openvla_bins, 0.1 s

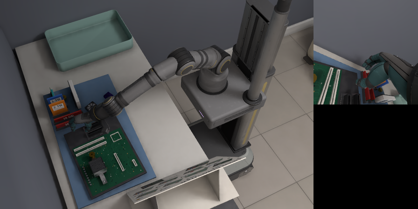R -319 103 1488, -26 55 79, -97 -18 -19, 38, tips 13 14 104, 20 65 105, 5 65 105. Base. Camera 1398, -2 -58 -81

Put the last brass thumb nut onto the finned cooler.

128 128 128 128 128 128 122 128 128 128 128 128 128 128 128 128 128 105 128
